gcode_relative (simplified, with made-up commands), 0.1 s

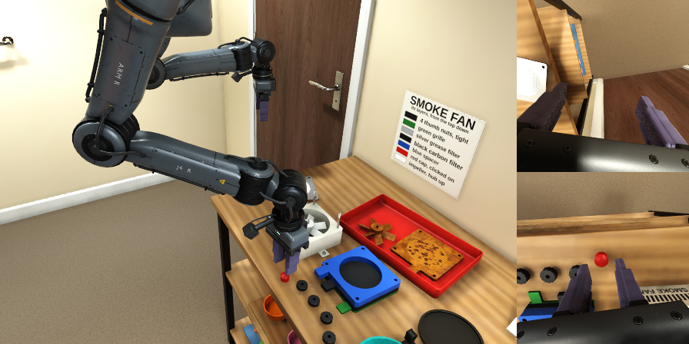R 220 -264 855, 0 1 -100, -46 89 1, 34. L 240 314 991, 0 0 -100, 0 100 0, 94. Base. Camera 89 -836 1482, 10 84 -54, 99 -12 0

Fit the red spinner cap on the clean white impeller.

G4 P0
